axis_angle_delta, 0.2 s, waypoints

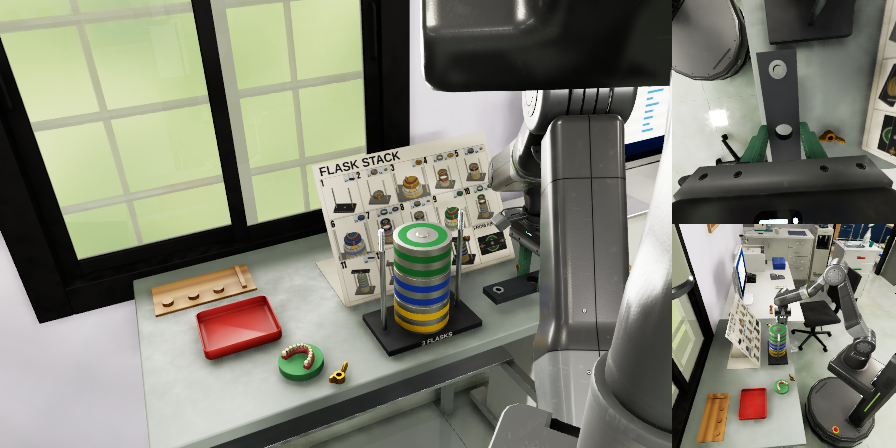R 574 167 69, 0 0 -100, 61 79 0, 44. Camera -347 26 684, 74 47 -48, 51 -86 -7

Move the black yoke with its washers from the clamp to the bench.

position: 0.1 -0.1 -3.1; rotation: 0.26 -0.95 -0.16 0.1; gripper: 2.8
